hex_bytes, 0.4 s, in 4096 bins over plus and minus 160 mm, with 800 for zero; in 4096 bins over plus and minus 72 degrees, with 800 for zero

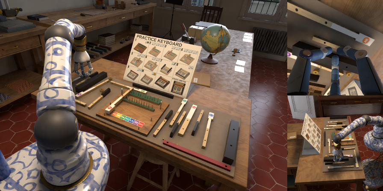R -326 519 989, -1 100 0, 57 0 82, 13, tips 0 -16 144, 11 7 143, -12 7 143. Base. Camera 585, 3 55 84, 100 -5 0

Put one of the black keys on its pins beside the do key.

7DB8028068047F7D68D1380077B83B8AE86D85876186085A800800800
